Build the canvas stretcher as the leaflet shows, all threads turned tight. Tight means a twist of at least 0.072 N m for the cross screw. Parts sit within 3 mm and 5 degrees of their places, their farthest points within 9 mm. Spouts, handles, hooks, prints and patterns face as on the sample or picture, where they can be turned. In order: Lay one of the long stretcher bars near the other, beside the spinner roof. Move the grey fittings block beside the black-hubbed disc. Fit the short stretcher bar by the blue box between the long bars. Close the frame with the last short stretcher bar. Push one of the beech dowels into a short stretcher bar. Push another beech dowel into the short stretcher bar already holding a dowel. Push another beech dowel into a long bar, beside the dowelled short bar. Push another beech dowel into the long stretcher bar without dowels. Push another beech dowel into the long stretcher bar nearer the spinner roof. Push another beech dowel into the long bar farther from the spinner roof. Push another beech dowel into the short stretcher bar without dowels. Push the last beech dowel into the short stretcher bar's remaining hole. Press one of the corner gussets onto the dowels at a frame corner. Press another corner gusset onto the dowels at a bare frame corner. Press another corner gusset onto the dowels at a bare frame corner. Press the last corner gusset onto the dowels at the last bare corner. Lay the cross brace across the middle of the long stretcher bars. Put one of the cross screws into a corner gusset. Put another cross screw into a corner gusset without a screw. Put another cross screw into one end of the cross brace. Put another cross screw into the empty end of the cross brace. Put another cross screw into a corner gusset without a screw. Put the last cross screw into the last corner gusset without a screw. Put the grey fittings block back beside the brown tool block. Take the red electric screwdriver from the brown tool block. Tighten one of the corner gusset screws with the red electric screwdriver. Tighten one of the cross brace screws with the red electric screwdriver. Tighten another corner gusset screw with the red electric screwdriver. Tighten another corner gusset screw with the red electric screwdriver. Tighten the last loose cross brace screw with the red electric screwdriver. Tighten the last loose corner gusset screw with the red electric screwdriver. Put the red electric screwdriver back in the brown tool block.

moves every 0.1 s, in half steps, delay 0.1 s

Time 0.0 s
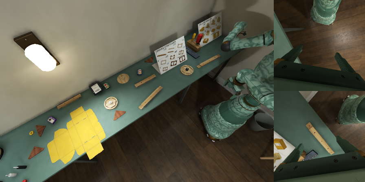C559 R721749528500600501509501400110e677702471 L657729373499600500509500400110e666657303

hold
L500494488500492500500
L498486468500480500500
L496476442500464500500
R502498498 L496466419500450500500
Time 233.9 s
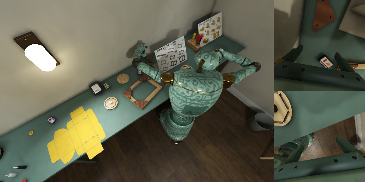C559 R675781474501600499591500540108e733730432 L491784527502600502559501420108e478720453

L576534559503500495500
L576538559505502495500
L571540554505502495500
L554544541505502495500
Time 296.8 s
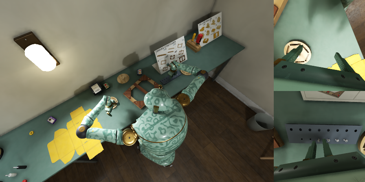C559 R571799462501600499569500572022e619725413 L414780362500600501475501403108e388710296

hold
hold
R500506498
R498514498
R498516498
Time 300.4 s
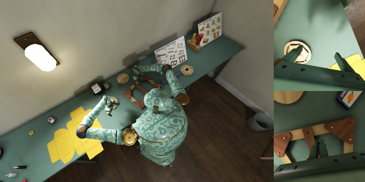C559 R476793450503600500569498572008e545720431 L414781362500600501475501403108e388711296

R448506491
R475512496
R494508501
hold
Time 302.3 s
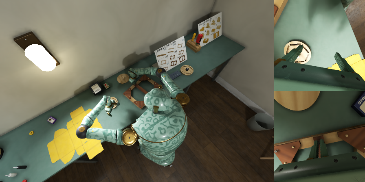C559 R467800449503600502569496572008e532726426 L414780362500600501475501403108e388711296

R502510500
R500506500
R500502500
hold
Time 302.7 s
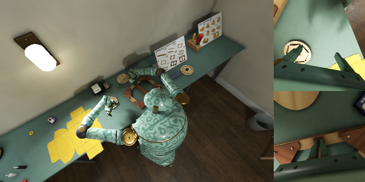C559 R467801449503600502569496572008e532727426 L414780362500600501475501403108e388711296

hold
R500500500500500500514
hold
hold
hold
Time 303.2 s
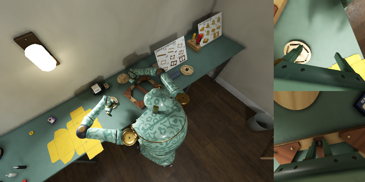C559 R467802449503600502569496572022e532727426 L414780362500600501475501403108e388711296

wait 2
R508482501
R521468502
R552472509
R586488515
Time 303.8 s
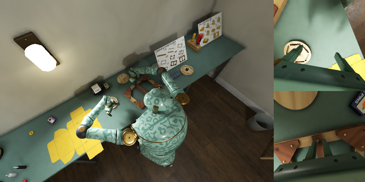C559 R469798449503600503569496572022e534725427 L414780362500600501475501403108e388711296

R605496520
R609498519
R609498519
R609498519
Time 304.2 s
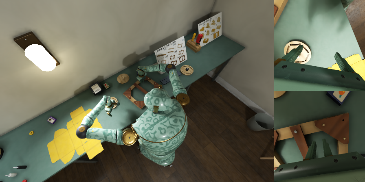C559 R491797453502600502569497572022e554721433 L414781362500600501475501403108e388711296

R609498519
R609500519
R611500518498500498500
R611498518
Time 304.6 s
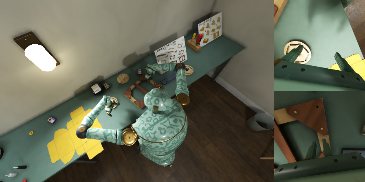C559 R513797456502600502569497572022e575720433 L414781362500600501475501403108e388711296

R609498519
R609498519498500500500
R607500519
R607500519
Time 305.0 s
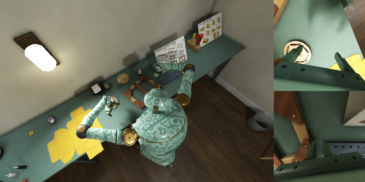C559 R536797460502600500569499572022e594721428 L414781362500600501475501403108e388711296

R607498519
R607498519
R609498519
R607500517
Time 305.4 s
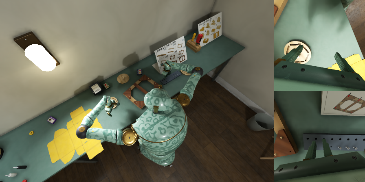C559 R558797464501600500569499572022e610723420 L414780362500600501475501403108e388711296

R594500515
R575500513
R548506510
R523512504
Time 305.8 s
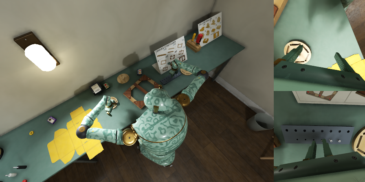C559 R576797467501600499569500572022e620725412 L414780362500600501475501403108e388711296

R508510501
hold
hold
hold
hold
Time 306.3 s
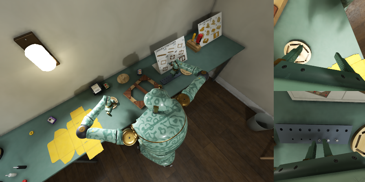C559 R578799467501600499569499572022e620726412 L414780362500600501475501403108e388711296

hold
R496506501
R494514501
R496516501
R500512500
R500506500
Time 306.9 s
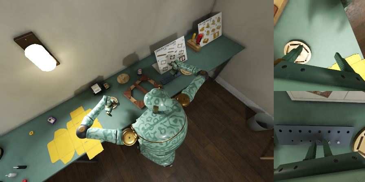C559 R577801467502600499569499572022e619726412 L414781362500600501475501403108e388711296

hold
hold
hold
R500498498498500500478
hold
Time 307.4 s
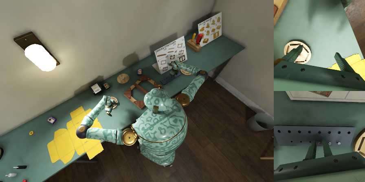C559 R577802467502600499569499572022e619726413 L414780362500600501475501403108e388711296

hold
hold
hold
hold
R500478498
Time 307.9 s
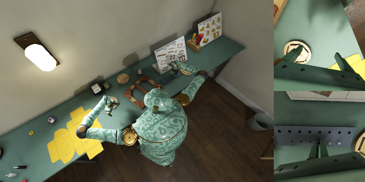C559 R577802467501600499569500572008e619726413 L414780362500600501475501403108e388711296

R492456491
R468456469
R441470446
R424484430500500500500
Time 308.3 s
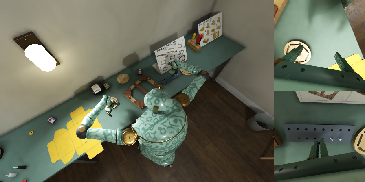C559 R572795463501600499569500572008e620726412 L414780362500600501475501403108e388711296

R419492423e488488512
R419496423
R415496424
R415500422
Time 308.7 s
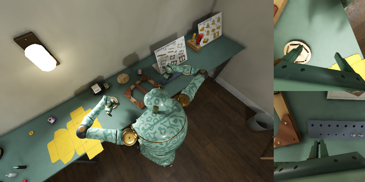C559 R553793446502600500569499572008e616723415 L414780362500600501475501403108e388711296

R417498424
R417498422
R415498422e434486540
R415500424e424484540
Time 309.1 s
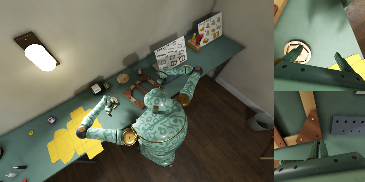C559 R538793433502600500569499572008e609722421 L414780362500600501475501403108e388711296

R415498424e413488538
R417496422e409492535
R419500421e404498532
R425500432e409500525
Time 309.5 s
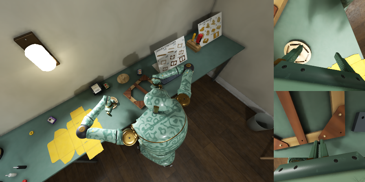C559 R521792417503600500569498572008e591719429 L414781362500600501475501403108e388710296

R437500444e422502516
R461506462e449506509
R480512481
R493512493
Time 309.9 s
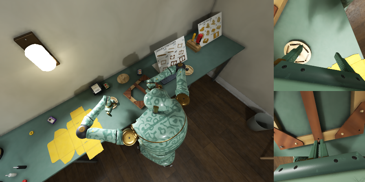C559 R510793408502600500569498572008e575719433 L414780362500600501475501403108e388711296

hold
hold
hold
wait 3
R502500500504500501500
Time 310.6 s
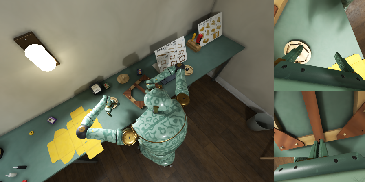C559 R510795407502600500569498572008e573720433 L414780362500600501475501403108e388711296

R502504500509500506500
R502508500512500508500
R504510499512500508500
R504510499509500506500
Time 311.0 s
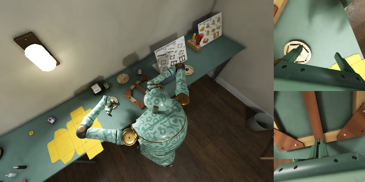C559 R510795407499600505569497572008e574721433 L414780362500600501475501403108e388711296

R502508498
R500510498
R500510498
R500510500
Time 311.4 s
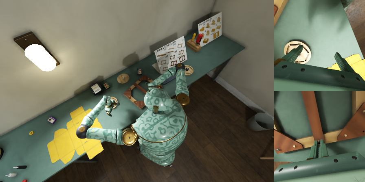C559 R510798407496599509569496572008e574722433 L414780362500600501475501403108e388711296

R500510500
R500512500
R502512500
R502508500
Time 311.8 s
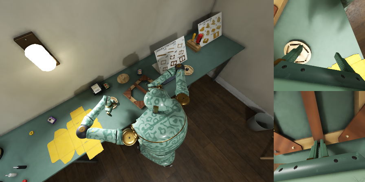C559 R510800407496599509569496572008e574723433 L414780362500600501475501403108e388711296

R500504500
hold
hold
R500500500
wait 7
R500500500500500500514
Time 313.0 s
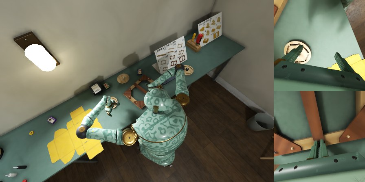C559 R510801407496599509569496572008e574724433 L414780362500600501475501403108e388711296

hold
hold
hold
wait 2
R507482503
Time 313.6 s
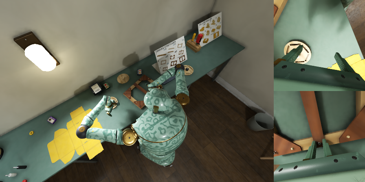C559 R510801407496599509569496572022e574724433 L414780362500600501475501403108e388711296

R514470512
R538474532498502498500
R563488554
R577496565496500499500
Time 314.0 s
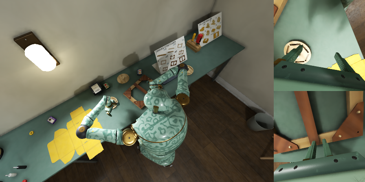C559 R515797412497600508570496572022e580722432 L414781362500600501475501403108e388711296

R582498569
R582500569497500496500
R580498571
R580498571499500496500
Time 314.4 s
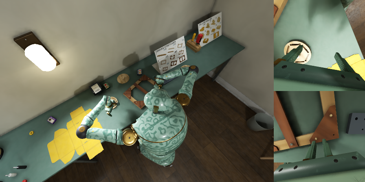C559 R532797426497600505569498572022e601722425 L414780362500600501475501403108e388711296

R582498571500500498500
R582500571497500496500
R582500571
R580498571497500496500
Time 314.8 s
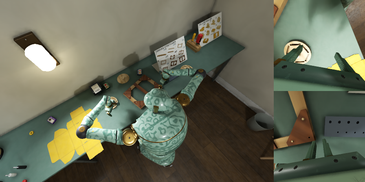C559 R549797440498600503569499572022e615725416 L414780362500600501475501403108e388711296

R582498571
R580498571497500496500
R580500571
R578498571
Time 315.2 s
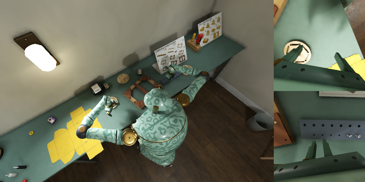C559 R565797455499600500569500572022e621726411 L414780362500600501475501403108e388711296

R580498569499500496500e500494502
R568498561e493490507
R554500549500500498500
R534506530
